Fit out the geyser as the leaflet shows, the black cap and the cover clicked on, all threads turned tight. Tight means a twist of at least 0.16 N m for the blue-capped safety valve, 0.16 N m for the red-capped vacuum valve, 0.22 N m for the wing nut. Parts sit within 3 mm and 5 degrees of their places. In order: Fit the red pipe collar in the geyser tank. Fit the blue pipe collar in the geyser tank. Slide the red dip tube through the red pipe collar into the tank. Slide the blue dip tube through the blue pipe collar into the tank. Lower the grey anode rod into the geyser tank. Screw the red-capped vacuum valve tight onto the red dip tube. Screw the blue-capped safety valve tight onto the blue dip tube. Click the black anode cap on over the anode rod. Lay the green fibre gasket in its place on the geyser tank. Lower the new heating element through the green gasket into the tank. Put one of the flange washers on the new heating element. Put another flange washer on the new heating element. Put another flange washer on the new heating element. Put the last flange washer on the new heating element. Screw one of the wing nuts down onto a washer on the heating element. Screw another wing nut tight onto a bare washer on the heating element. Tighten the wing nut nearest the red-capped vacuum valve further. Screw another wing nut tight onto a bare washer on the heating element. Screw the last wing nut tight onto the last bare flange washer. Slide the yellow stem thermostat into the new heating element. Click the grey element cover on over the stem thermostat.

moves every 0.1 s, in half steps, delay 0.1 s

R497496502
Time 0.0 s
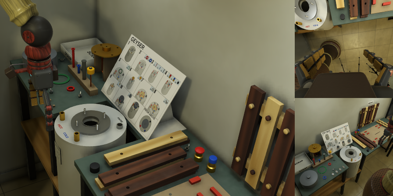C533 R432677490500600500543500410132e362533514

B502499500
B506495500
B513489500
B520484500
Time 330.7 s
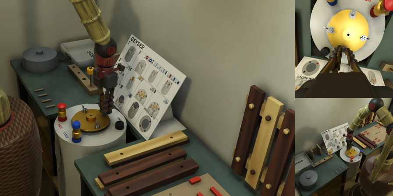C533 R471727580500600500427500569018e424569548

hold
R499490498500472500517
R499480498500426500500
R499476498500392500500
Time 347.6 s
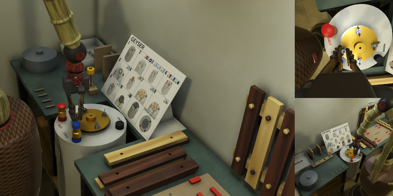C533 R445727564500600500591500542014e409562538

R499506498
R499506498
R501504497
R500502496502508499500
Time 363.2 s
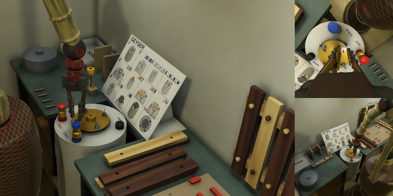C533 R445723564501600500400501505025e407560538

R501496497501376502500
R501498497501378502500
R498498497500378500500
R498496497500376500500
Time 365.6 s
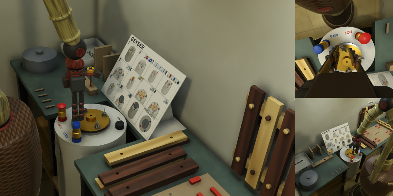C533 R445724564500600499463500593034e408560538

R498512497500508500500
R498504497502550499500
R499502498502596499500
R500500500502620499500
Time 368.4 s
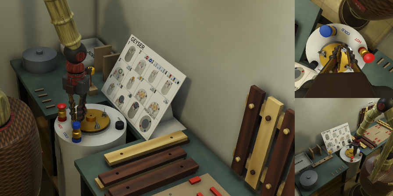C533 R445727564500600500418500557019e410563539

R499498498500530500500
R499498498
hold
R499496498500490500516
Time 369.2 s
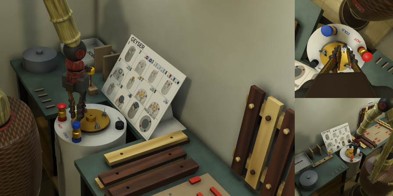C533 R445724564501600499404501528022e408561538

R501490497501378502500
R501496497500378500500
R498498497500378500500
R498498497498378501500
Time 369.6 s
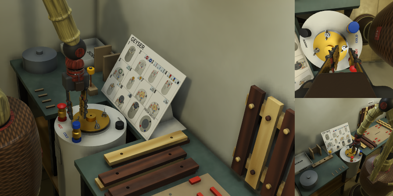C533 R445723564501600500425501434034e407560537

R499498498498378501500
R499498498500378500500
R501496497501378502500
R500496496501378502500
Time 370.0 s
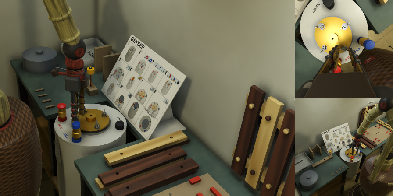C533 R445723565501600500492500400034e407560538

R501494497500378500500
R499494498500386500500
R499506498500426500500
R498520497500470500478
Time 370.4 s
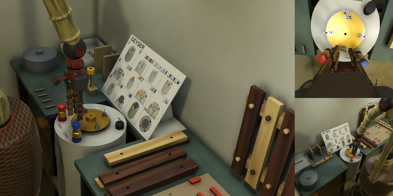C533 R445723564501600500568500427034e407560537

R498526497
R499522498
R498512497
R499502498500508500500
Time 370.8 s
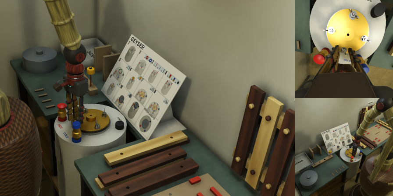C533 R445728564500600500573499431031e411563540

R501496497502544499500
R501496497502582499500
R499496498500602500500
R498496501500606500500
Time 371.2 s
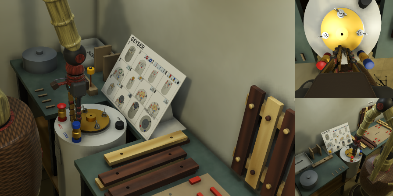C533 R445729564501600500541500409015e411563540

R498496501502608499496
R498496501502608499500
R498496501502606499500
R498496501502606499500
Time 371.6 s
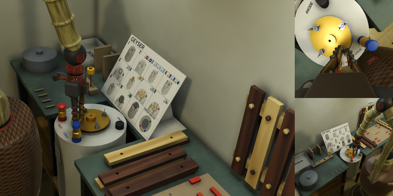C533 R445729564500600499466500406015e411563540

R498494501502608499500
R498494501502608499500
R500494500502608499500
R500494500502606499500
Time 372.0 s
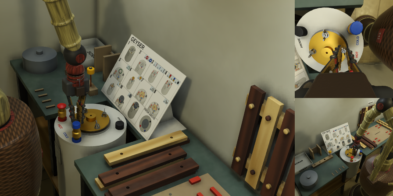C533 R445729564500600500406500466015e411563540

R501494502499606498500
R500494500499602498500
R500494500502576499500
R499494498502546499500
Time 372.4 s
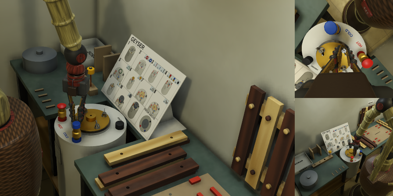C533 R445729564500600499404500527016e411564540

R497496499501522497500
hold
hold
R497496499500504500500
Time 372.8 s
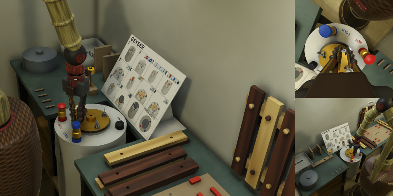C533 R445729564500600500408500538017e411563540

hold
R497496499500504500510
R497496499500504500506
hold
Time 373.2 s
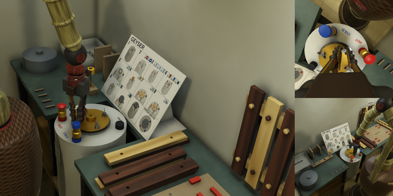C533 R445729564500600500408500539017e411564540

hold
hold
hold
hold
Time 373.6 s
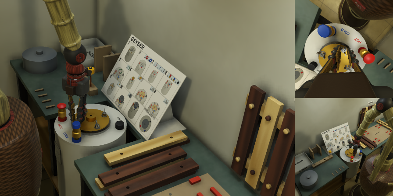C533 R445728565500600500408500540023e411563540

hold
hold
R499476498e496484498
R499454503
R502438529502496499500
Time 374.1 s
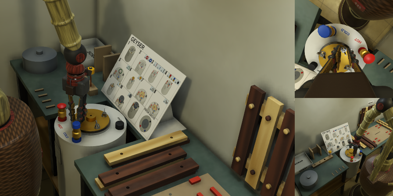C533 R445726565500600500408500540023e409560539

R501438558500494500523
R506442586500494500500
R507450599500494500500
R506458605501494502500
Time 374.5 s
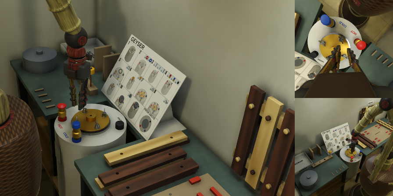C533 R445714578501600499407501537023e403557541

R504462606501494502500
R504464606501494502500
R504464606503494501500
R505464607503494501500
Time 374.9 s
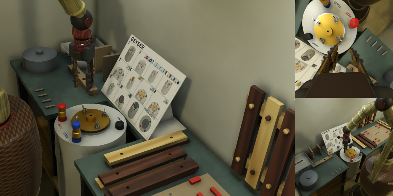C533 R447707598500600499406501533046e403557547

R504466606503494501500
R505470607503494501500
R506476605502494499500
R503488592
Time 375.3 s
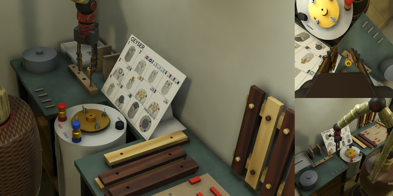C533 R448700624500600499404500528046e405561561

R502500576503496501500
R502510548503496501500
R501512525
R500510507
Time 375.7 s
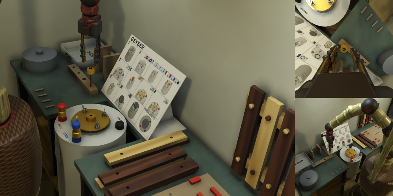C533 R449701639500600499403500525046e407566569

R500508500
R499504498
hold
R499498498
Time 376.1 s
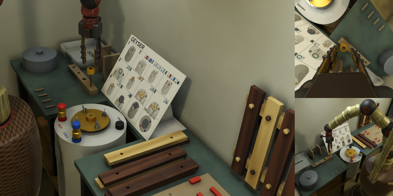C533 R449703640500600500403500525046e408567569

hold
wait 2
R500508496
R500522493
R499534494
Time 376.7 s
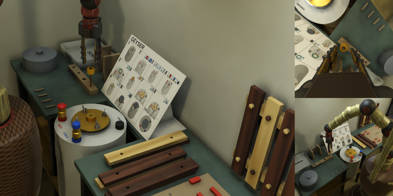C533 R449704640500600500403500526046e408567570

R500534496
R498528497
R498516497
R498506497
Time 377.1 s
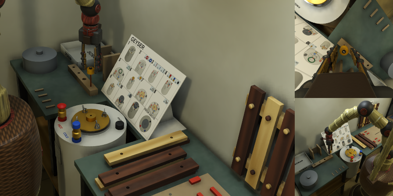C533 R449712639500600500403500526046e410570573

hold
hold
R499496498500500500483
hold
hold
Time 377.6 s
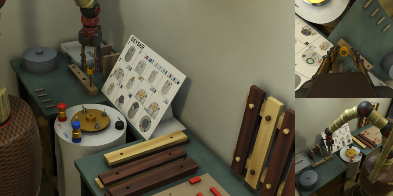C533 R449713639500600500403500526046e410571573

hold
hold
hold
hold
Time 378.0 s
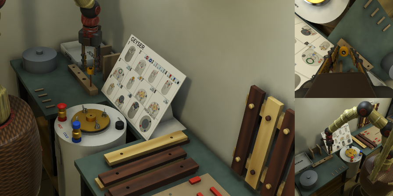C533 R449713639500600500403500526038e410571573

hold
hold
R501496497500500500496
hold
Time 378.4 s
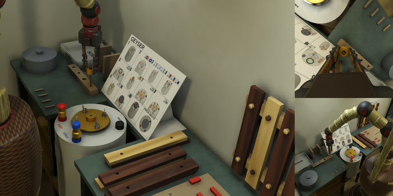C533 R449713639500600500403500526032e410571573

hold
hold
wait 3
R498476497
R500454496
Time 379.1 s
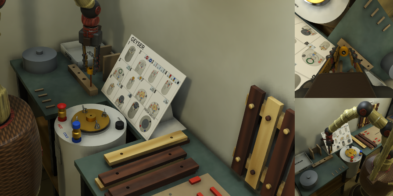C533 R449713639500600500403500526032e410571573

R500430488
R501422476
R506432442
R511452411
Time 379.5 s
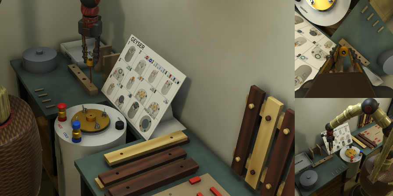C533 R450698634501600500403501525032e406562563

R514468393
R514476390
R513484388
R511486389
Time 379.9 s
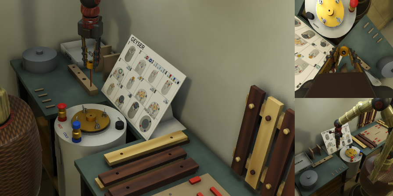C533 R452693614500600501403500526032e404557552

R511486389
R513488388
R515494387
R515500392
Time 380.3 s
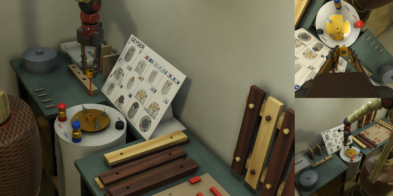C533 R455691591500600501403500525032e399552538

R511510408
R507518428
R505522455
R503520475
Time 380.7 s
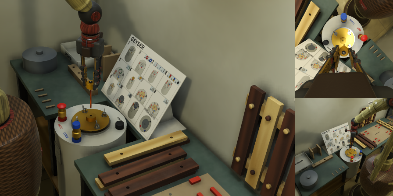C533 R457694574500600500403500526032e397551530

R502514487
R500508493
R500504496
R498502497
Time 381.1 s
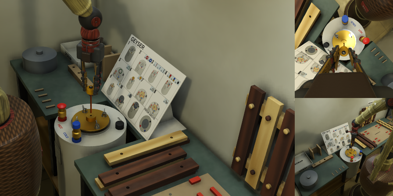C533 R458697572500600499403500525032e399552531

hold
hold
hold
R500496500497500499500
R501498502494500499500
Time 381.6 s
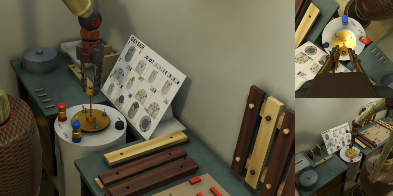C533 R457698572500600499403501526032e399552531

R501500502494498499500
R500500500
R499500498500500500500
R498502497
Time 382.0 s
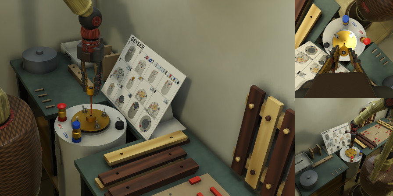C533 R458698573501600496403502525032e400552533

R498502497
R498504497
R499504498
R499506498
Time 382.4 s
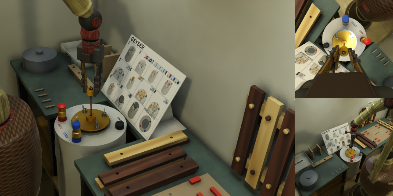C533 R458699573501600496403502525032e401552533

R499514498
R498526497
R498540497
R500548496
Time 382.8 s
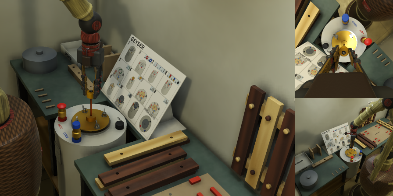C533 R458704573501600496403502525032e404555536

R500552496
R499552498
R499552498
R498550497
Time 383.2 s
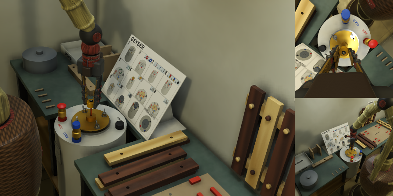C533 R458716573501600496403502525032e412560541

R498538497
R498524497
R499508498
hold
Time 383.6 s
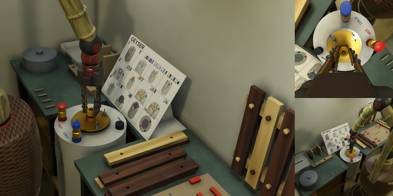C533 R458724573501600496403502525032e415563544

hold
R499498498500500500510
R501498497500500500508
hold
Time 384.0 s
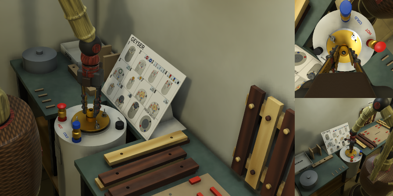C533 R458724573501600496403502525032e415564544

hold
hold
hold
hold
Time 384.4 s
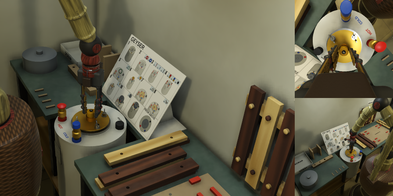C533 R458724573501600496403502525040e416564544

hold
R499478498
R495458503
R481446526500494500500
R462452549500488500500
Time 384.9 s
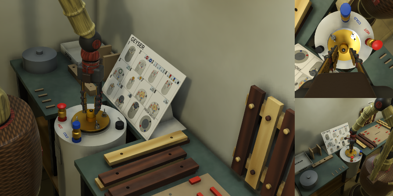C533 R457719574501600496403502525040e413561542

R449462574500486500500
R442474585499488503504
R441482591499488503500
R440488589502488503500
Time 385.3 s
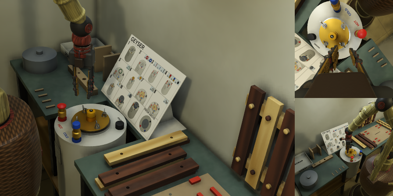C533 R445711592502600495401502514040e403558547

R440488589504490502500
R437488588504490502500
R438490590504490502500
R438492590504490502500
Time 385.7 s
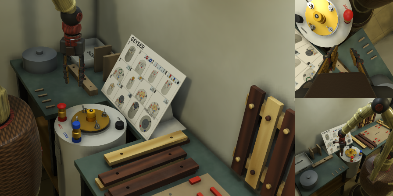C533 R432709611501600496400502507044e399560555

R439492592504490502500
R439492592504490502500
R438492590504490502500
R438492590504490502500
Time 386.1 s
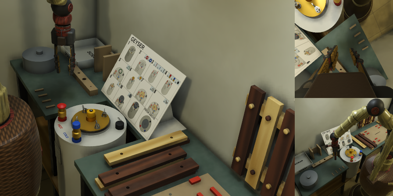C533 R420708631501600498400501499044e394562565

R438492590504490502500
R439494592504490502500
R438494590503490501500
R439494592503490501500
